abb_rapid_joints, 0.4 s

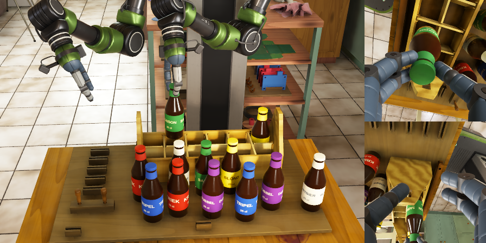R joints 30 22 103 44 -105 154, 532 -361 1024, -13 31 -94, -92 -39 0, 39, tips 0 -28 146, 12 27 147, -12 27 147. L joints -46 25 100 -36 -103 -130, 489 -118 1023, -1 -1 -100, 95 32 -1, 17, tips 0 17 144, 12 -17 146, -12 -18 146. Torso joints 664. Base. Camera 1645 1 1599, -86 -7 -51, -8 100 0
T_ROB_R: MoveAbsJ [29.7,21.7,103.1,44.0,-105.1,153.9], vmax, fine, tool0;
T_ROB_R: g_MoveTo 38.7;
T_ROB_R: Set_thumb [0.0,-28.4,145.5];
T_ROB_R: Set_index [11.5,27.3,146.8];
T_ROB_R: Set_middle [-11.5,27.4,146.8];
T_ROB_L: MoveAbsJ [-46.5,25.0,100.0,-36.0,-102.9,-130.3], vmax, fine, tool0;
T_ROB_L: g_MoveTo 17.0;
T_ROB_L: Set_thumb [0.0,16.7,144.3];
T_ROB_L: Set_index [11.5,-17.2,146.5];
T_ROB_L: Set_middle [-11.5,-17.6,146.0];
Set_torso [664.3];
Set_base [0.0,0.0,0.0];

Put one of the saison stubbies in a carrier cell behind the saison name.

T_ROB_R: g_MoveTo 38.9;
T_ROB_R: Set_thumb [0.0,-28.5,145.9];
T_ROB_R: Set_index [11.5,27.0,146.7];
T_ROB_R: Set_middle [-11.5,27.1,146.7];
T_ROB_L: MoveAbsJ [-46.1,24.3,98.0,-35.1,-101.6,-129.4], vmax, fine, tool0;
T_ROB_L: g_MoveTo 2.3;
T_ROB_L: Set_thumb [0.0,-3.0,135.5];
T_ROB_L: Set_index [11.5,0.6,139.5];
T_ROB_L: Set_middle [-11.5,-1.9,140.0];
Set_base [0.0,-0.1,0.0];
